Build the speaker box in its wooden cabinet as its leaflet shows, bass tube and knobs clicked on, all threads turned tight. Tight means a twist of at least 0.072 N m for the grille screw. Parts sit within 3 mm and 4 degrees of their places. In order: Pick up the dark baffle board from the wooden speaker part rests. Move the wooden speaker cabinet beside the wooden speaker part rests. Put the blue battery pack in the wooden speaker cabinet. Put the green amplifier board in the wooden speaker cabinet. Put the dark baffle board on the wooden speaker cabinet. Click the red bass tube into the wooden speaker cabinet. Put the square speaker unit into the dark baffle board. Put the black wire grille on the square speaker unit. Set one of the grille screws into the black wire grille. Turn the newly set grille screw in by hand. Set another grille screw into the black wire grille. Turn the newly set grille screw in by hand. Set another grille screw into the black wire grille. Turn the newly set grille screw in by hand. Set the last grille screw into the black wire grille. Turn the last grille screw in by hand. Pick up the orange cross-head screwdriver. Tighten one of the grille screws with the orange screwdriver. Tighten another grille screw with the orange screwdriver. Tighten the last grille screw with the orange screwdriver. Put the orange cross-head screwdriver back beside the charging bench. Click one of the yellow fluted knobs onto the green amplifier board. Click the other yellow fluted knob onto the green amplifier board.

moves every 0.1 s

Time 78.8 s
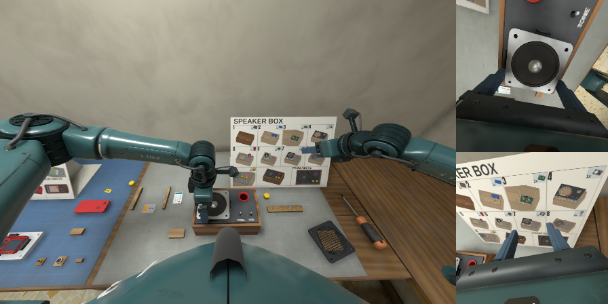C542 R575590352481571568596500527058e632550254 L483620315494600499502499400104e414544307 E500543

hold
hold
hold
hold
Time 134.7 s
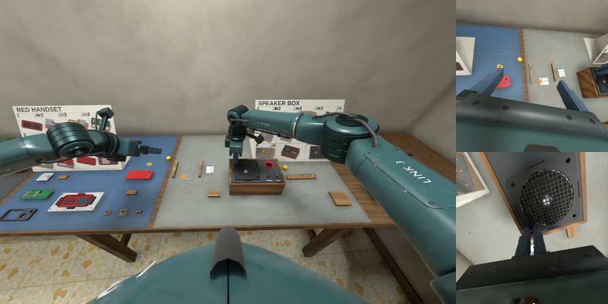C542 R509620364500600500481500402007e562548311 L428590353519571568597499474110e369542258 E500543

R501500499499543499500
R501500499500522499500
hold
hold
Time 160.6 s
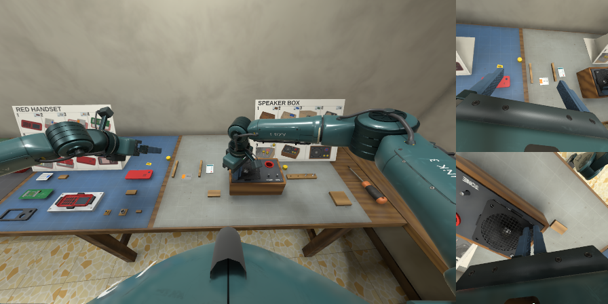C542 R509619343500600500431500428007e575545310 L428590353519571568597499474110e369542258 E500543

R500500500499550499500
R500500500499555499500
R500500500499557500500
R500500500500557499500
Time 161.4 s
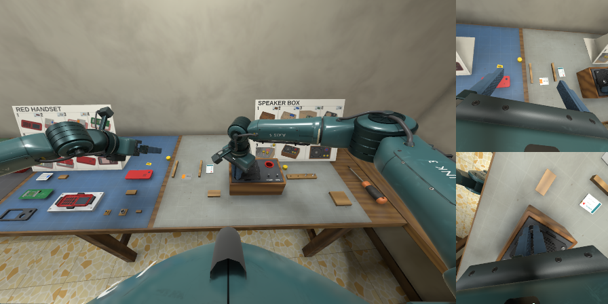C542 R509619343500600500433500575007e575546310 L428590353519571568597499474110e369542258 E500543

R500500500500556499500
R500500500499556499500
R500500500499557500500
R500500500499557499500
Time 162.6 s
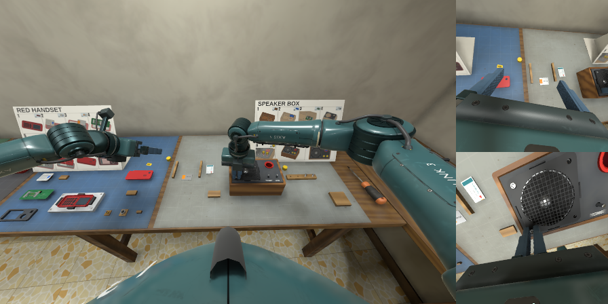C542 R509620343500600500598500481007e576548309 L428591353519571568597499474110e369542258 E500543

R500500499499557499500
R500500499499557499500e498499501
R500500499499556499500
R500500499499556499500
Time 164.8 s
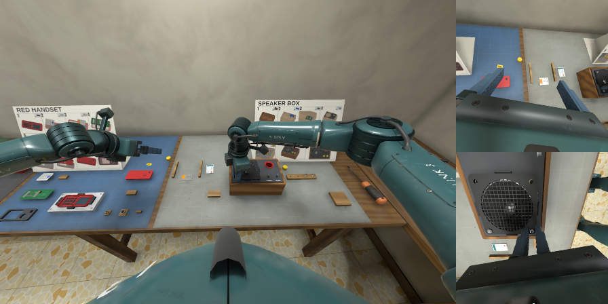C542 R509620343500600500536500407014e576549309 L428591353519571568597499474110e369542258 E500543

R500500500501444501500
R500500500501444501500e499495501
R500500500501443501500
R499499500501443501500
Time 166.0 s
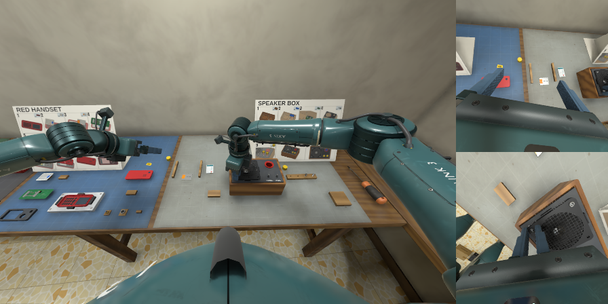C542 R509619343500600500528500596014e576547310 L428590353519571568597499474110e369542258 E500543

R500500500501443501500
R500500500500443501500
R500501500500443500500
R500500500501444501500
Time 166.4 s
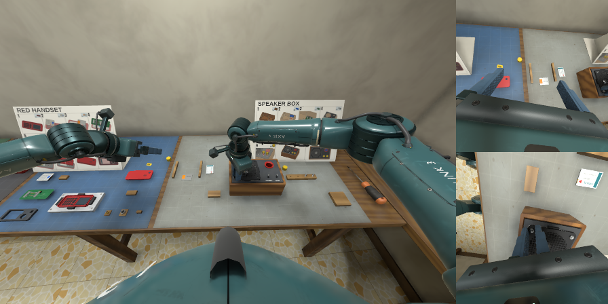C542 R509620343500600500447500585014e575547310 L428591353519571568597499474110e369542258 E500543

R500500500501444501500
R500500500501444501500
R500500500500443500500
R500500500500443500500
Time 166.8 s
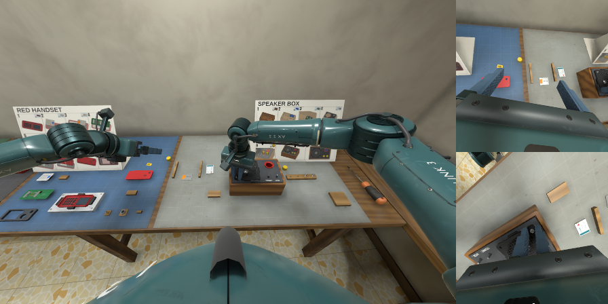C542 R509620343500600500402500518014e575547310 L428591353519571568597499474110e369542258 E500543

R500500500501443501500e499496501
R500500500501444501500
R500499500501444501500
R500499500500443501500
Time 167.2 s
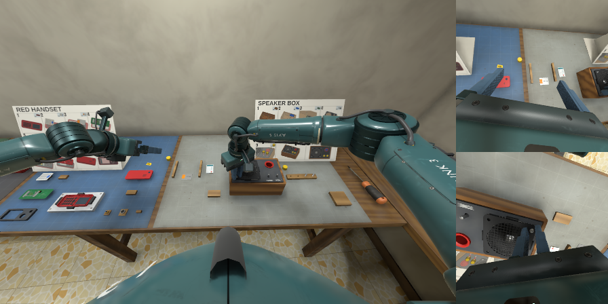C542 R509619343500600500420500440014e575545310 L428590353519571568597499474110e369542258 E500543

R500500500500456500500
R500501500500478500500
hold
hold
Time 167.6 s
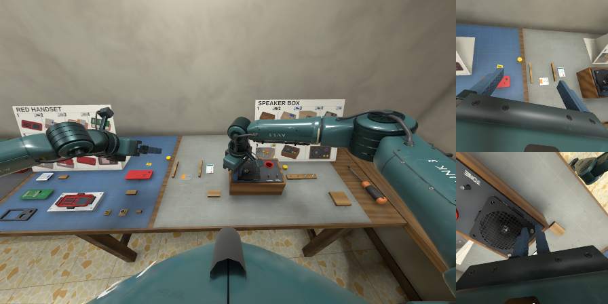C542 R509619343500600500442500419014e575546310 L428590353519571568597499474110e369542258 E500543

hold
R500500500500501500485
hold
hold
hold
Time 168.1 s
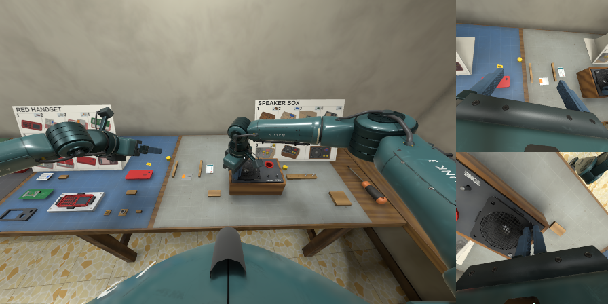C542 R509619343500600500441500419007e575546310 L428590353519571568597499474110e369542258 E500543

R500500500500512500500
R500500500500534499500
R500500500500550499500
R500500500499556499500
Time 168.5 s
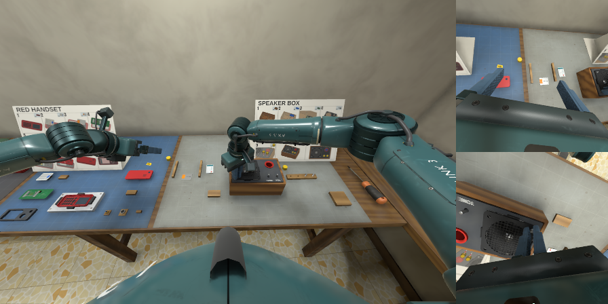C542 R509619343500600500413500451007e575546310 L428590353519571568597499474110e369542258 E500543

R500500500499557500500
R500500500499556500500
R500500500500556499500
R500500500499557499500e500496500
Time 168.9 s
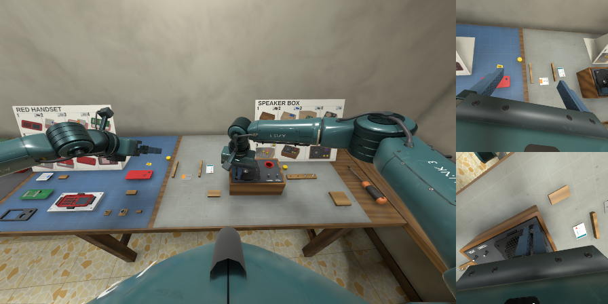C542 R509619343500600500405500531007e575546310 L428590353519571568597499474110e369542258 E500543

R500500500499557499500
R500500500499556499500
R500500500500556499500
R500500500500556499500
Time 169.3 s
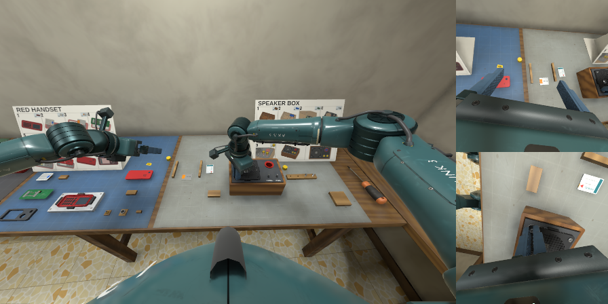C542 R509619343500600500459500591007e575546310 L428590353519571568597499474110e369542258 E500543

R500500500499557499500
R500500500499557500500
R500500500500556499500
R500500500500556499500
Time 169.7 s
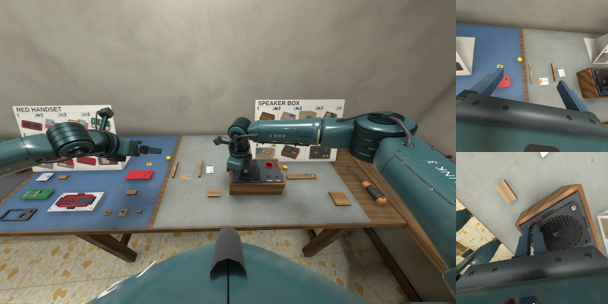C542 R509619343500600500540500592007e575546310 L428590353519571568597499474110e369542258 E500543

R500500500499557499500
R500499500499557500500
R500499500499557499500
R500499500499557499500
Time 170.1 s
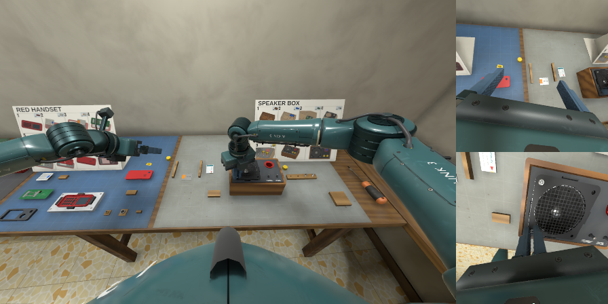C542 R509619343500600500595500532007e575547310 L428590353519571568597499474110e369542258 E500543

R500499500500556499500
R500499500500556499500
R500499500499556499500
R500499500499557499500
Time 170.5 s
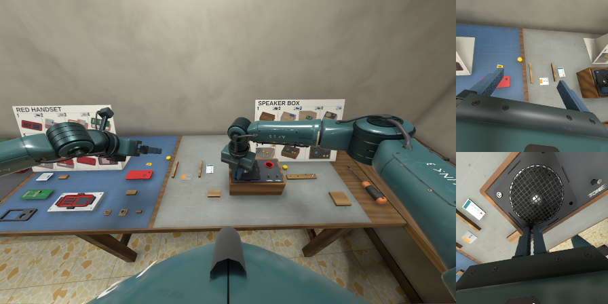C542 R509619343500600500588500452007e576548309 L428590353519571568597499474110e369542258 E500543

R500499500500557499500
R500499500500556499500e500498500
R500499500499556499500
R500499500499557499500
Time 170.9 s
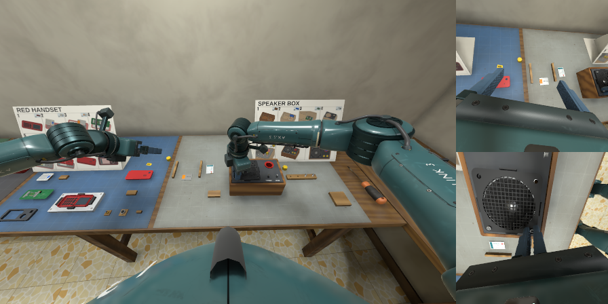C542 R509620343500600500523500403007e575548309 L428591353519571568597499474110e369542258 E500543

R500499500500544500500
R500499500500522500500
hold
hold
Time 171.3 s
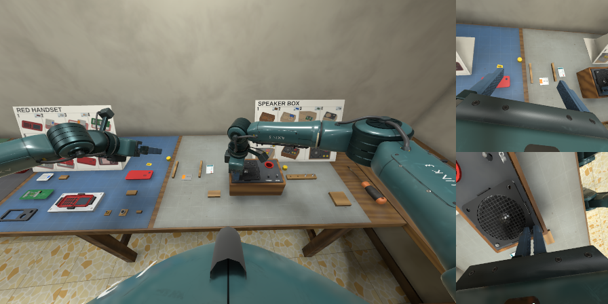C542 R509620343500600500483500401007e576549309 L428591353519571568597499474110e369542258 E500543

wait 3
R500498500
hold
hold
R500498500500500500510
R500498500500500500507
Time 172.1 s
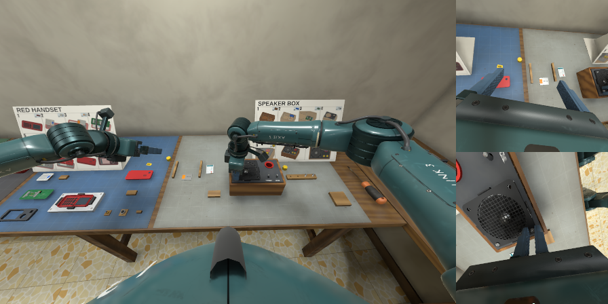C542 R509619343500600500483500401016e576549309 L428591353519571568597499474110e369542258 E500543

hold
hold
hold
hold
R500501500500488500500
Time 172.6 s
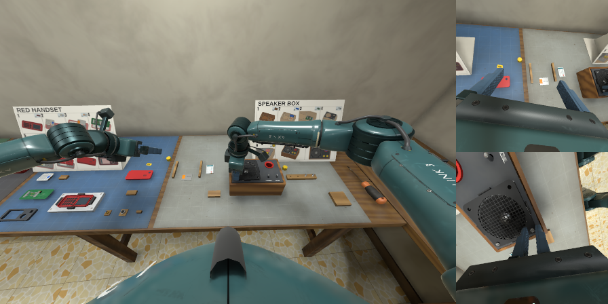C542 R509619343500600500483500401014e576549309 L428591353519571568597499474110e369542258 E500543

R500501500500467501500
R500500500500452501500
R500500500501447501500
R500500500501446501500
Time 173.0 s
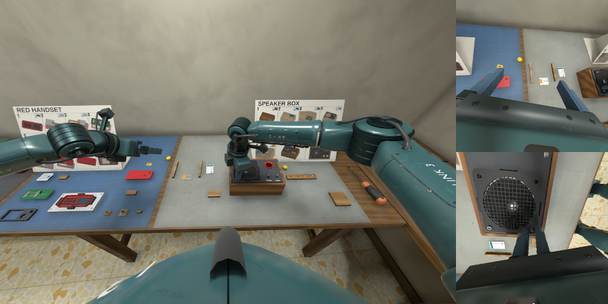C542 R509619343500600500543500410014e576549309 L428591353519571568597499474110e369542258 E500543

R500500500501446501500
R501500500501446500500
R500500500501446500500e498496501
R500500500500446501500
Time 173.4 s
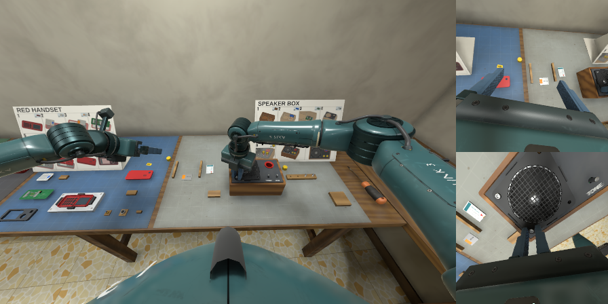C542 R509620343500600500594500467014e575548310 L428591353519571568597499474110e369542258 E500543

R500500500500446501500
R500500500501446501500
R500500500501446501500
R500500500501446501500
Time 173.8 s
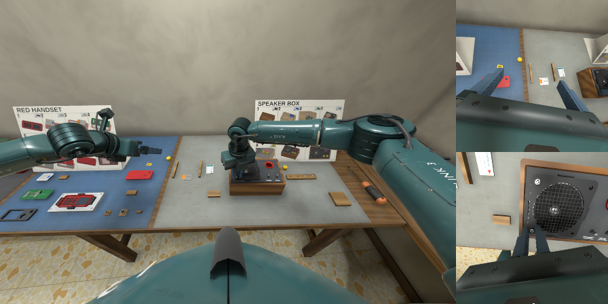C542 R509619343500600500590500545014e576547310 L428591353519571568597499474110e369542258 E500543

R500500500501447501500
R500500500501446501500
R500500500500446500500
R500500500500446500500e498495501
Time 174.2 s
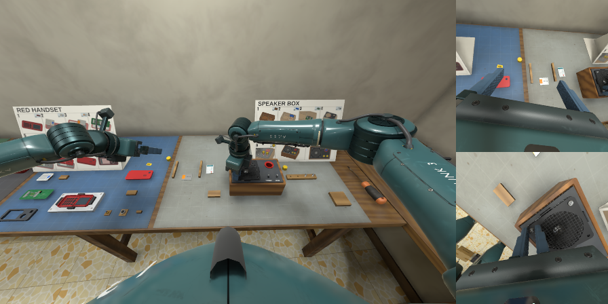C542 R509619343500600500531500595014e576547310 L428591353519571568597499474110e369542258 E500543

R500500500501446501500
R500499500501446501500
R500500500500446501500
R500500500500446500500
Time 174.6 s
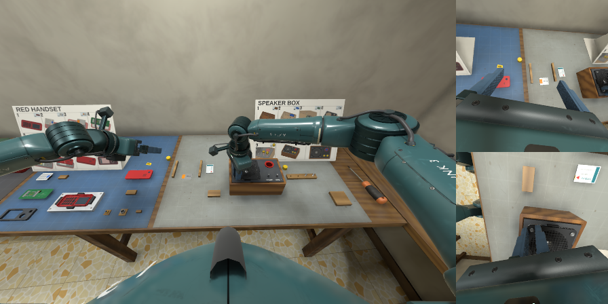C542 R509619343500600500454500589014e575546310 L428590353519571568597499474110e369542258 E500543

R500500500501446500500
R500500500501458501500
R500500500500479501500
hold
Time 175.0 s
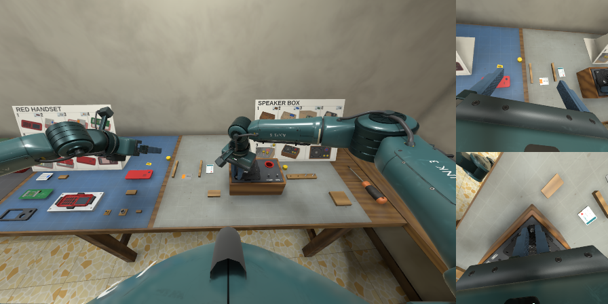C542 R509619343500600500413500549014e576546310 L428590353519571568597499474110e369542258 E500543

hold
hold
R500500500500501500486
hold
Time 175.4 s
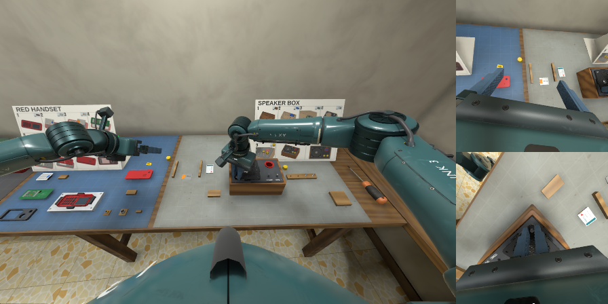C542 R509619343500600500413500549008e576546310 L428590353519571568597499474110e369542258 E500543

hold
hold
R500500500500512499500
R500500500500533499500
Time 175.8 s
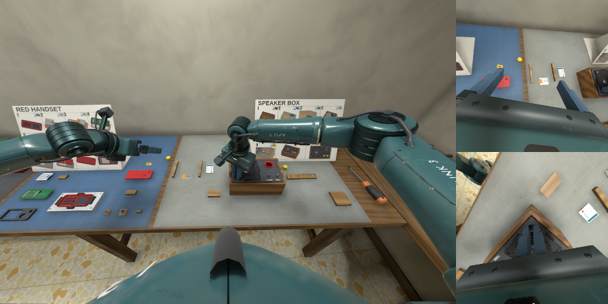C542 R509619343500600500420500560008e575546310 L428590353519571568597499474110e369542258 E500543

R500500500499548499500
R500500500499553500500
R500500500500554500500
R500500500500554499500e500497500
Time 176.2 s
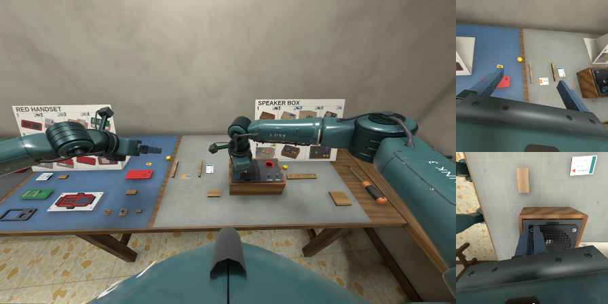C542 R509619343500600500485500599008e576546310 L428590353519571568597499474110e369542258 E500543

R500500500499554499500
R500500500499554499500
R500500500500554499500
R500500500500554499500
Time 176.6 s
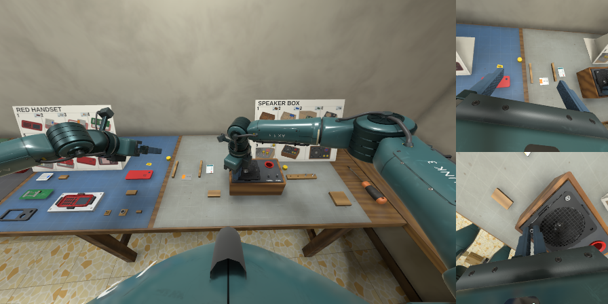C542 R509619343500600500560500580008e575546310 L428590353519571568597499474110e369542258 E500543

R500500500500554500500
R500500500499554500500
R500500500499554499500
R500500500499554499500
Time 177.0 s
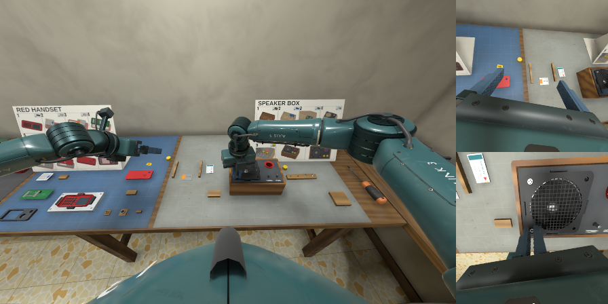C542 R509619343500600500599500513008e576547310 L428590353519571568597499474110e369542258 E500543

R500500500500554499500
R500500500500554499500
R500500500499554499500
R500500500499554499500
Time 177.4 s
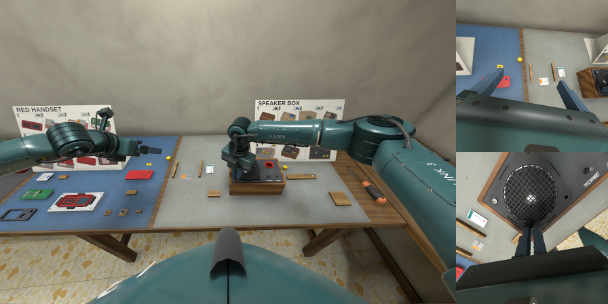C542 R509619343500600500579500438008e576548310 L428590353519571568597499474110e369542258 E500543

R500500500499554499500e500498500
R500500500500554499500
R500500500500554499500
R500500500500554500500
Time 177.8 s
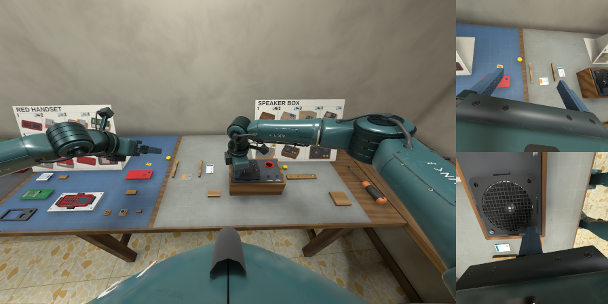C542 R509619343500600500511500401000e576547310 L428590353519571568597499474110e369542258 E500543

R501502499499542500500
R501501500499521500500
hold
R500501500
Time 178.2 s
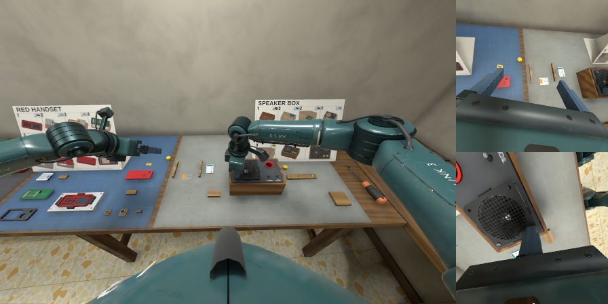C542 R509619343500600500482500402000e576548310 L428590353519571568597499474110e369542258 E500543

R500500500500500500517
hold
hold
hold
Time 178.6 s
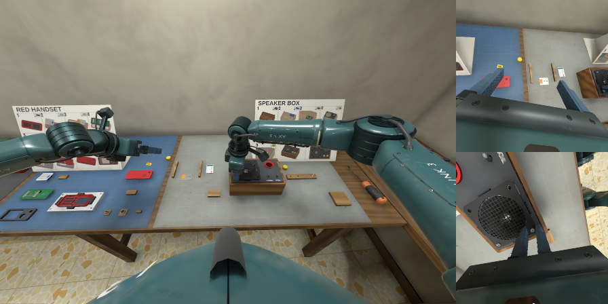C542 R509619343500600500482500402017e576548309 L428590353519571568597499474110e369542258 E500543

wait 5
R499501500
hold
hold
hold
